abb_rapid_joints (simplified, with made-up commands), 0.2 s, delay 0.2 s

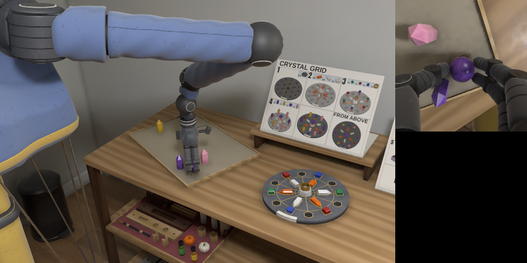R joints 80 40 -119 113 -61 -20 -68, 575 -205 44, 0 -1 -100, -67 -75 1, 39, tips 0 -32 177, 15 29 178, -15 30 179. Torso joints 901. Base. Camera -411 -1238 981, 62 62 -48, 68 -73 -7
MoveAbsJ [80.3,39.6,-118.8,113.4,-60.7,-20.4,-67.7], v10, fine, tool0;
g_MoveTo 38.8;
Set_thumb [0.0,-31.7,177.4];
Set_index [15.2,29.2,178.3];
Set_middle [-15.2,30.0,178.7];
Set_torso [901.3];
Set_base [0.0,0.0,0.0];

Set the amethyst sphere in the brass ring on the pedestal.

g_MoveTo 21.8;
Set_thumb [0.0,-22.5,174.3];
Set_index [15.2,25.4,176.4];
Set_middle [-15.2,23.0,176.7];
